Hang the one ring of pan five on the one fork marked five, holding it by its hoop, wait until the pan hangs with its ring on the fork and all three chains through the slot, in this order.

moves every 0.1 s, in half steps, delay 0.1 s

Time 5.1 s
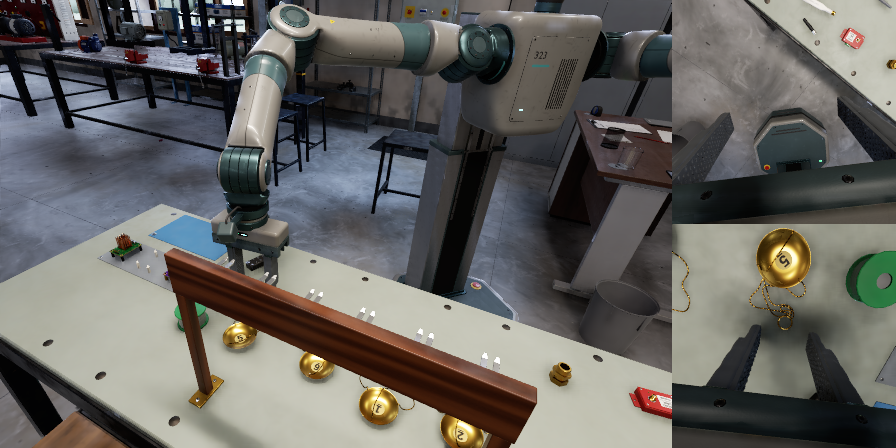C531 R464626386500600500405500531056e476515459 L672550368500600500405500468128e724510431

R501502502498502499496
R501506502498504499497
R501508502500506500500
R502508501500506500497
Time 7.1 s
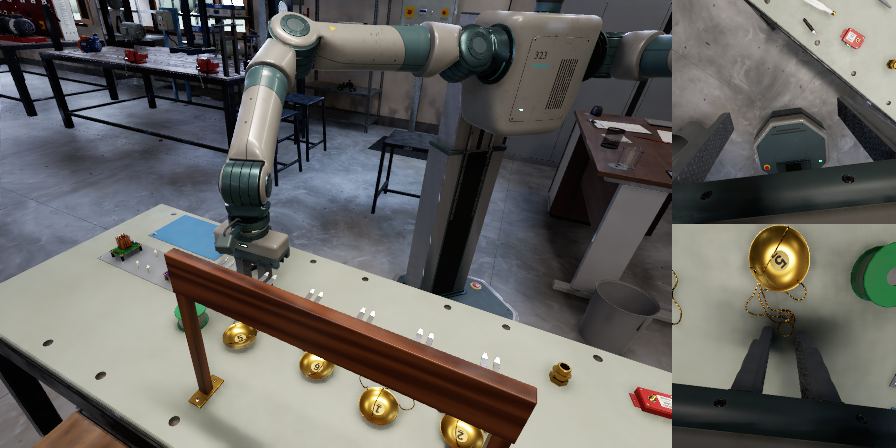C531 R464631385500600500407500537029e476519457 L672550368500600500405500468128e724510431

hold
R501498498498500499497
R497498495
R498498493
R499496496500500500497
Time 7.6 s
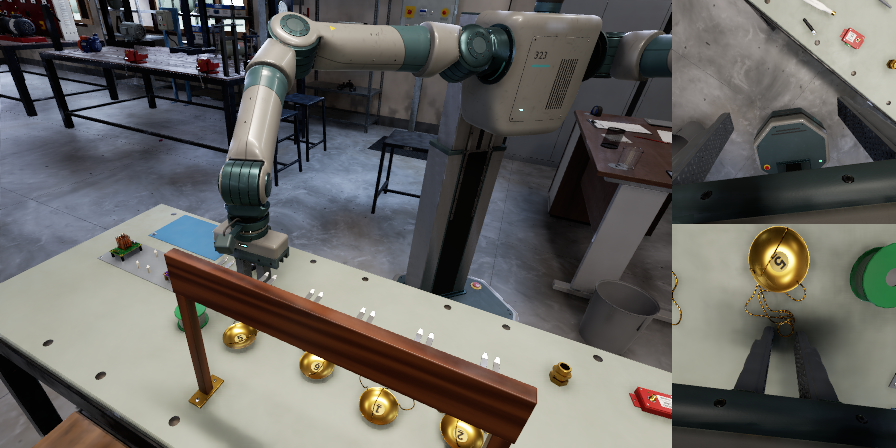C531 R464631385500600500407500537026e476519457 L672550368500600500405500468128e724510431

hold
R500496500499500502497
hold
R499496502500500500497
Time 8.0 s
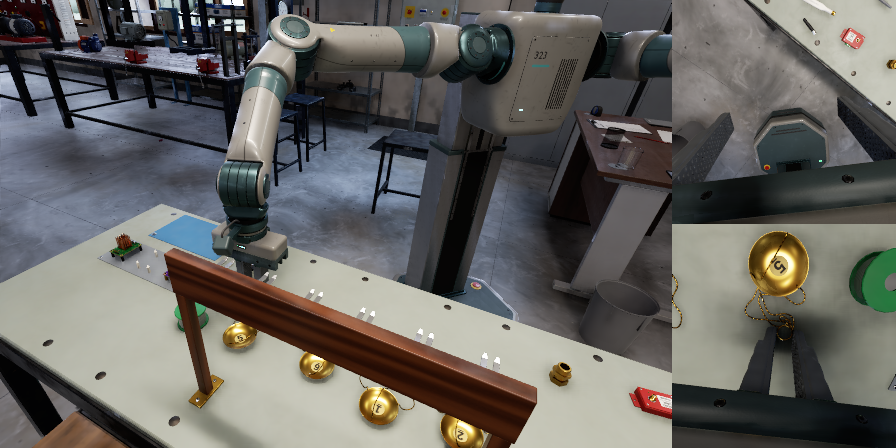C531 R464631384500600500407500537020e476519457 L672550368500600500405500468128e724510431

R501498502500500500500
R501498502
hold
hold
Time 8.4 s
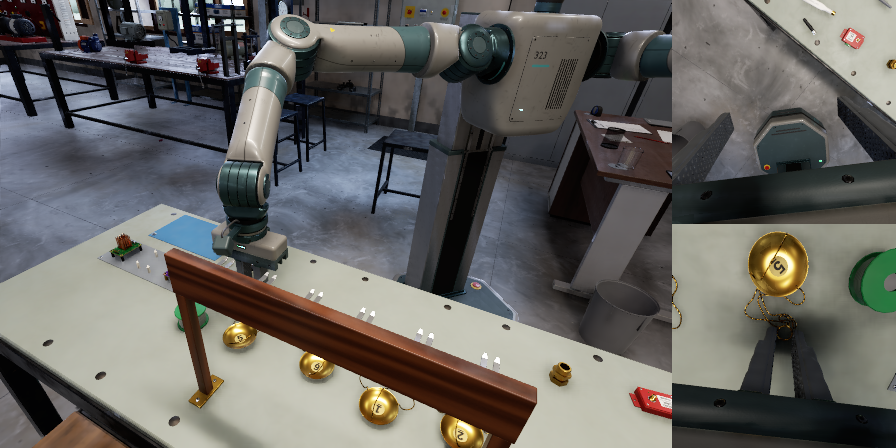C531 R464631384500600500407500537019e476520457 L672550368500600500405500468128e724510431

hold
R501496502500500500492
R501494502
R501482502
R499466502
R499442496
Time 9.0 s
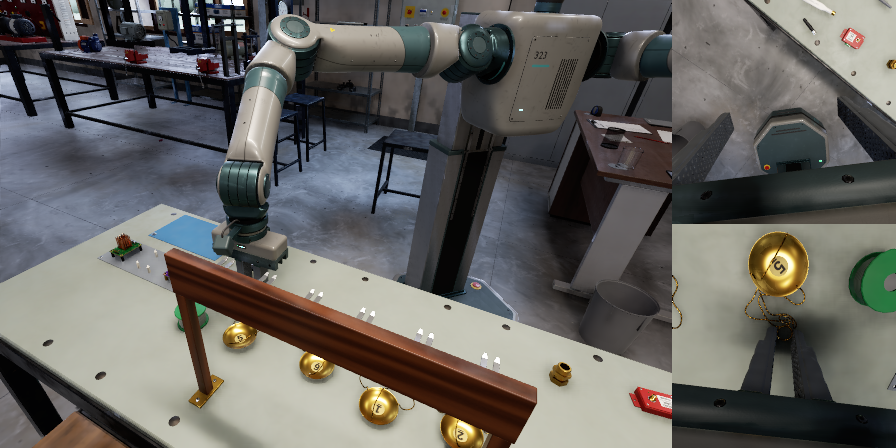C531 R464630384500600500407500537018e476519457 L672550368500600500405500468128e724510431

R500422485
R502410473
R501402463
R498404458
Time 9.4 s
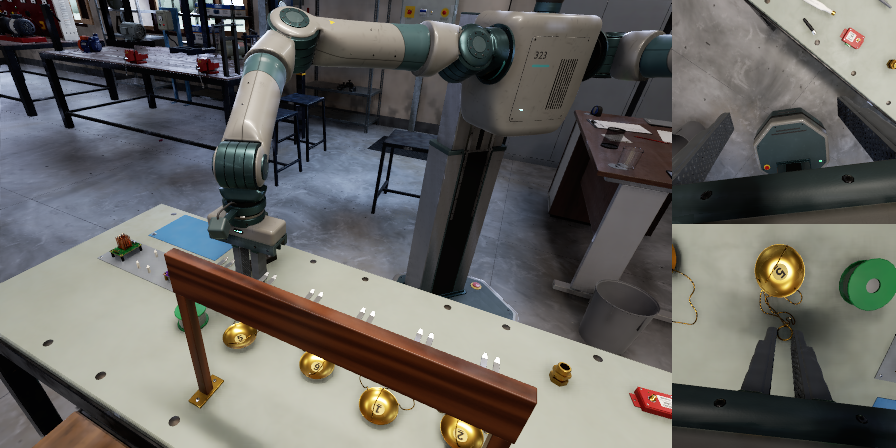C531 R463619381500600500407500537018e476516458 L672550369500600500405500468128e724510431

R497408453
R497414455
R498422458
R498432464
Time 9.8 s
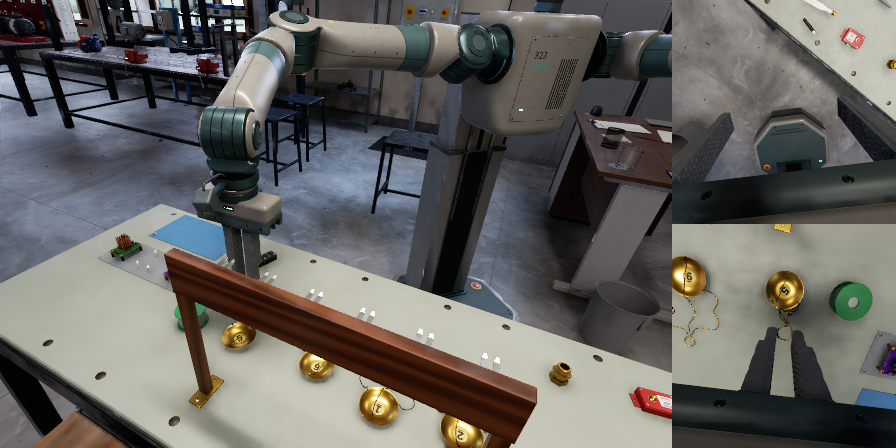C531 R463605373500600500407500537018e477519456 L672550368500600500405500468128e724510431

R500444473
R501464484
hold
hold
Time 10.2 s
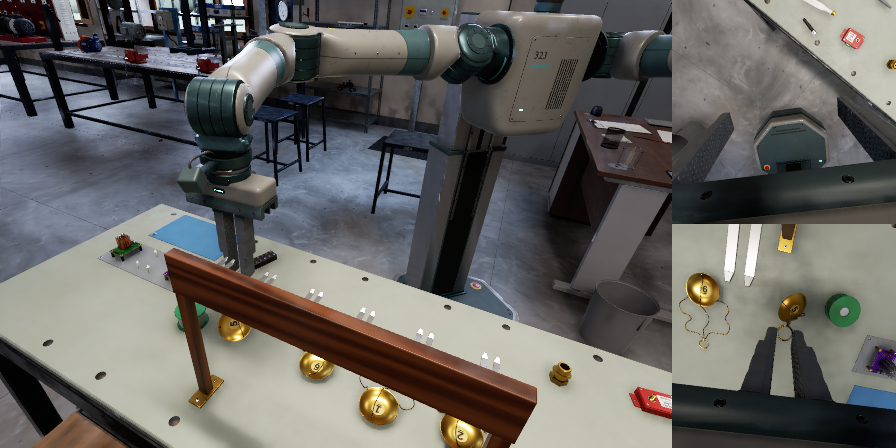C531 R462597369500600500407500537018e478522453 L672550368500600500405500468128e724510431

R499494502
hold
R501496502
hold
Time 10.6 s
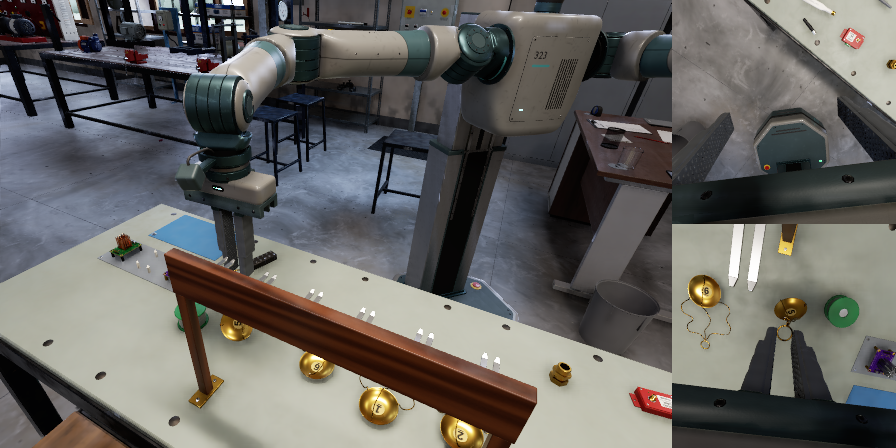C531 R462596368500600500407500537018e478522453 L672550368500600500405500468128e724510431

hold
hold
hold
hold
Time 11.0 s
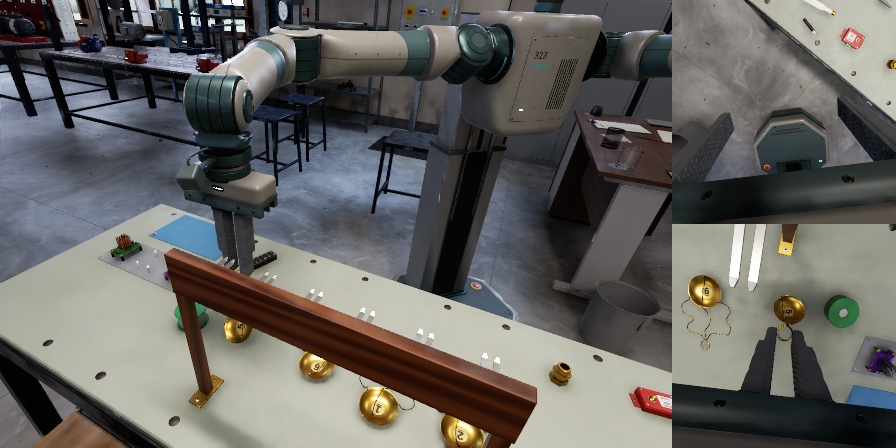C531 R462596368500600500407500537018e478522453 L672550368500600500405500468128e724510431

hold
hold
hold
hold
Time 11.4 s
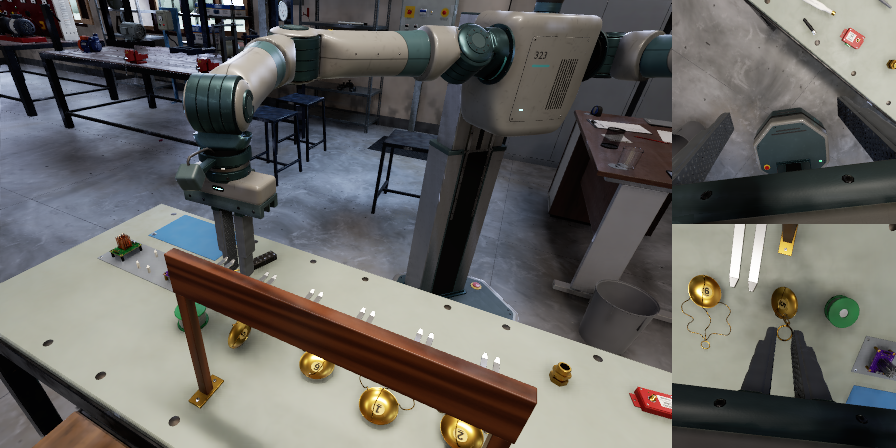C531 R462596368500600500407500537018e478522453 L672550368500600500405500468128e724510431

hold
hold
hold
hold
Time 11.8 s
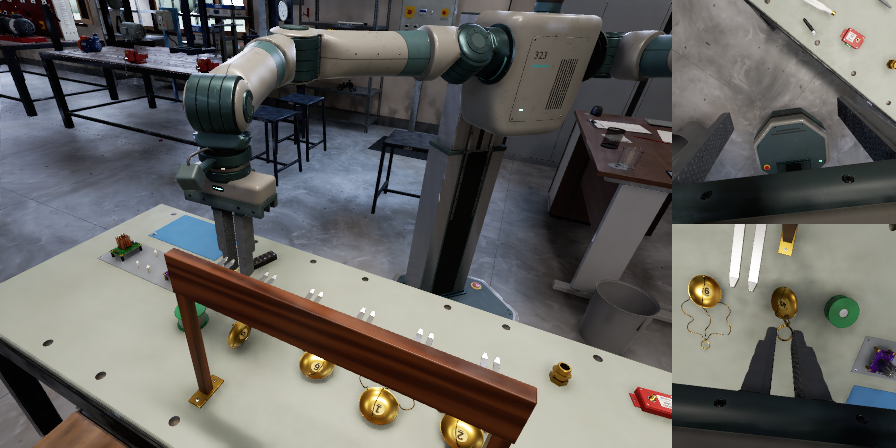C531 R462596368500600500407500537018e478522453 L672550368500600500405500468128e724510431

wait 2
R501490502
R503482503
R503476503
R503474503
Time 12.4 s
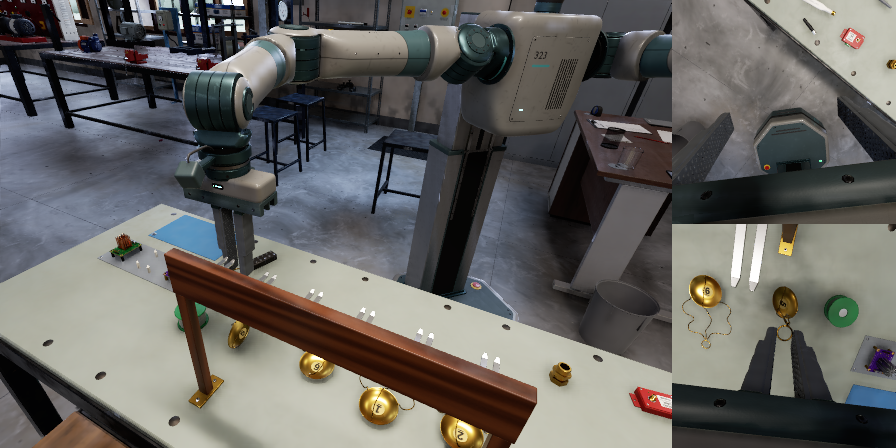C531 R462594368500600500407500537018e478522453 L672550368500600500405500468128e724510431

R503472503
R503472503
R503474503
R503478503
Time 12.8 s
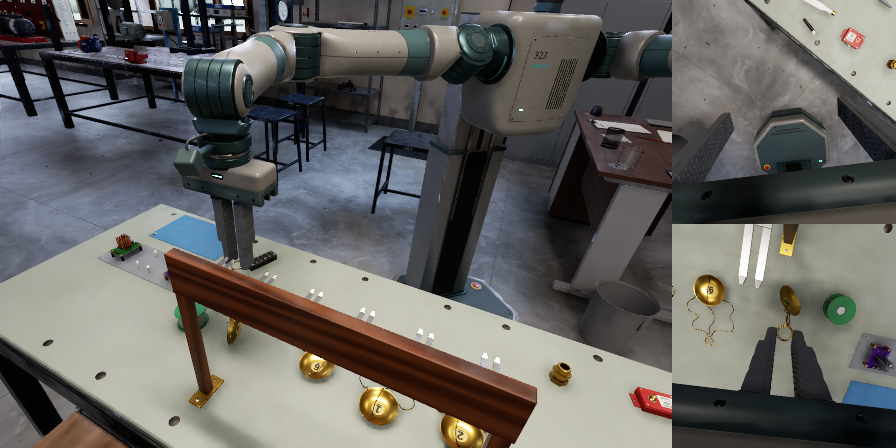C531 R463591368500600500407500537018e478521453 L672550368500600500405500468128e724510431

R503484503
hold
hold
hold
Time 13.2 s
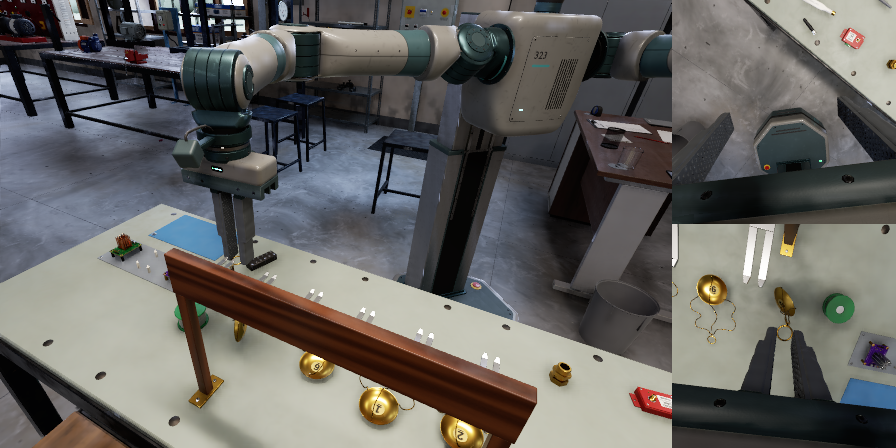C531 R463589368500600500407500537018e478521453 L672550368500600500405500468128e724510431

hold
hold
hold
hold
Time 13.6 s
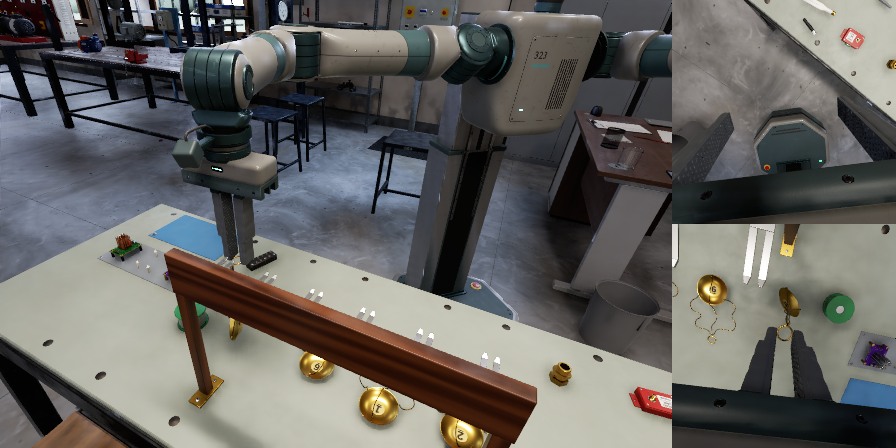C531 R463589368500600500407500537018e478521453 L672550368500600500405500468128e724510431

R501496504
hold
hold
hold
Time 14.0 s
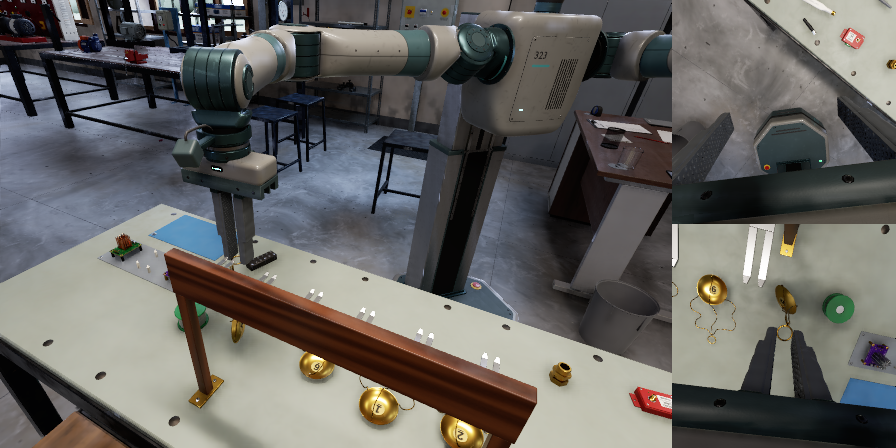C531 R463589368500600500407500537018e478521453 L672550368500600500405500468128e724510431

hold
hold
hold
hold
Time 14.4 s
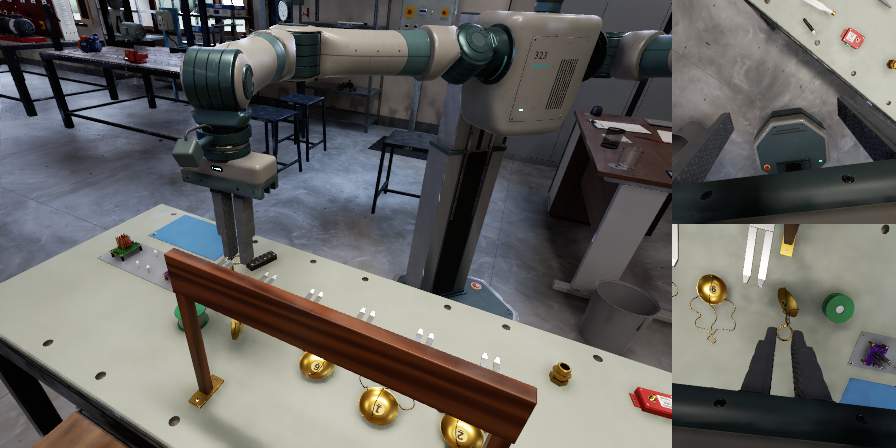C531 R463589368500600500407500537018e478521453 L672550368500600500405500468128e724510431

hold
hold
hold
hold
hold
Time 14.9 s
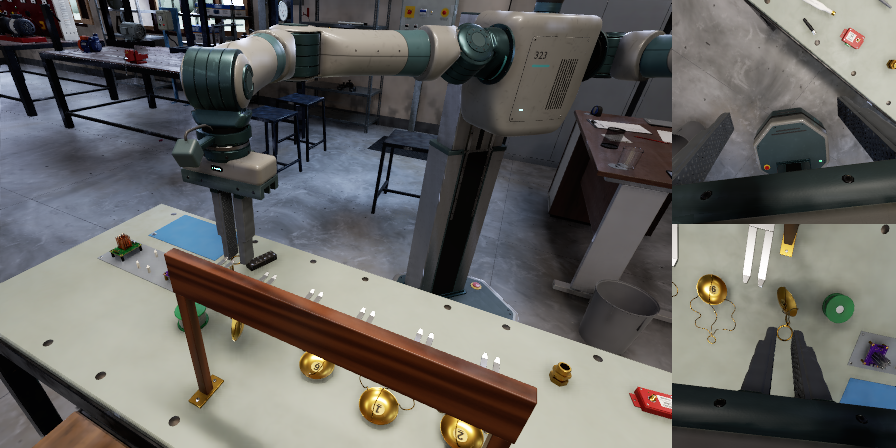C531 R463589368500600500407500537018e478521453 L672550368500600500405500468128e724510431

R503508503
R505518504
R508526507
R510530507
R516532509
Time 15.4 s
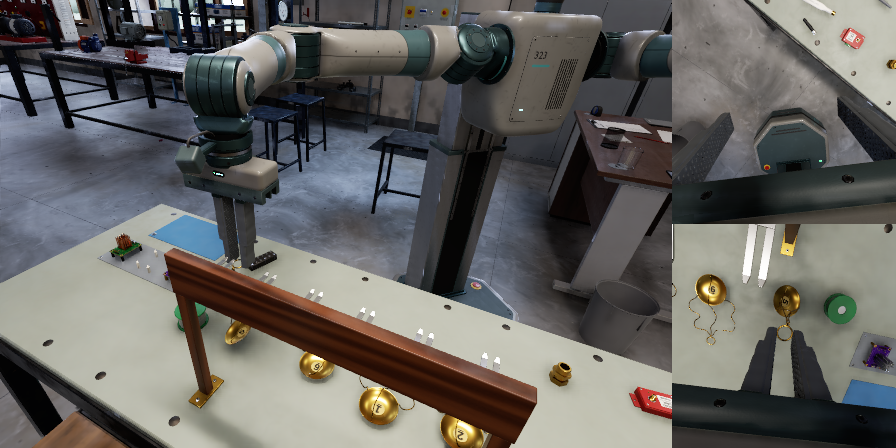C531 R463592368500600500407500537018e478521453 L672550368500600500405500468128e724510431

R522534511
R528536513
R534534512
R543532515
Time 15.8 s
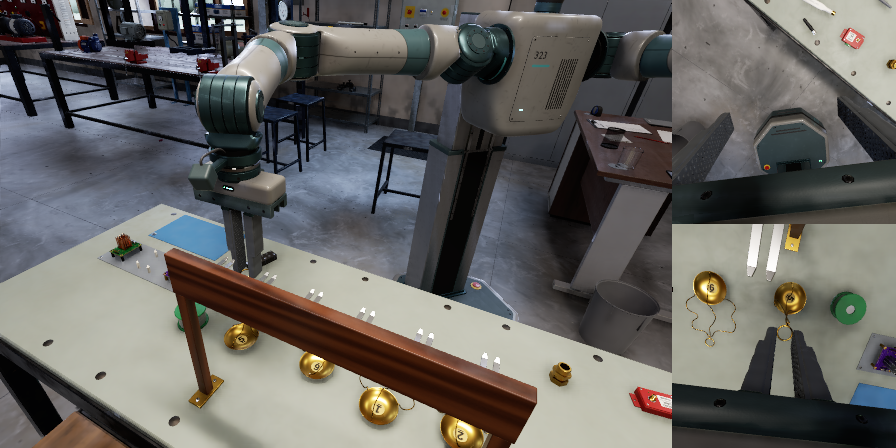C531 R467598370500600500407500537018e477520454 L672550368500600500405500468128e724510431

R547528516
R553524518
R557522517
R562520517
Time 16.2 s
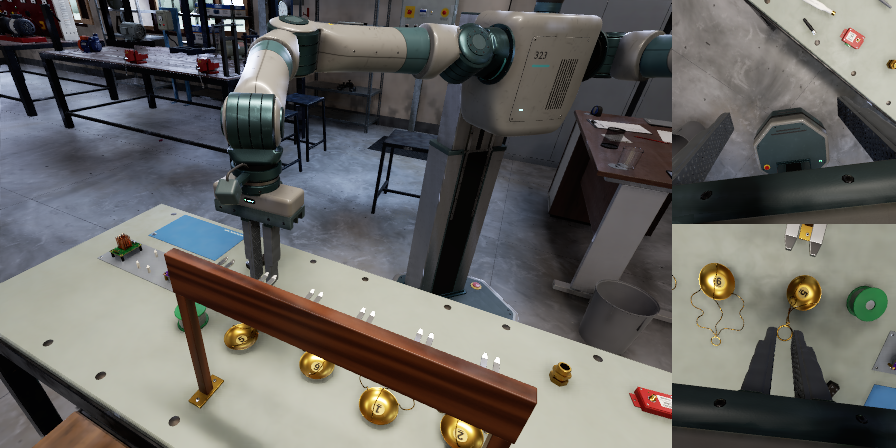C531 R474603372500600500407500537018e477518456 L672550368500600500405500468128e724510431

R562520515
R560522514
R555526512
R549528511
